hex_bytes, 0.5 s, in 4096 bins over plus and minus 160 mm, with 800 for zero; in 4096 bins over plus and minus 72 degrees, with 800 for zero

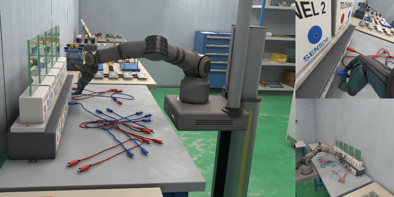R -316 409 1502, -41 87 -28, -4 29 96, 1, tips 12 28 90, 16 47 91, 6 38 52. Base. Camera 439, 1 26 97, 100 -5 0

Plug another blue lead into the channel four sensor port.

82E81C80760182E6F5FF8800800800800800800800800800800800800
